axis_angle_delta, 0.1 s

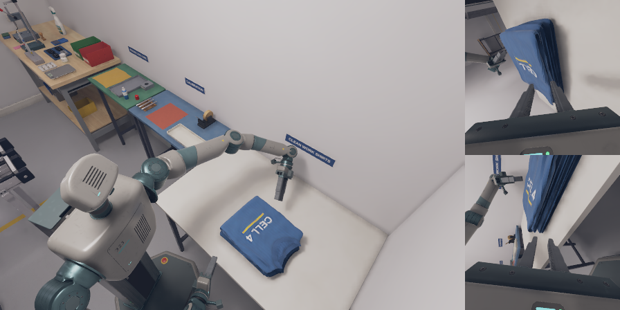R 366 120 89, -8 92 -39, 4 -39 -92, 28. L 570 534 127, 4 -85 -52, 36 50 -79, 44. Base. Camera 586 -242 1276, -23 63 -74, 94 34 0

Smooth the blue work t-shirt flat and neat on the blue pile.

right position: 0.0 0.0 0.0
left position: 0.8 -0.3 -0.6; rotation: -0.26 0.51 0.82 11.6; gripper: 4.1
base: 0.0 0.0 0.0
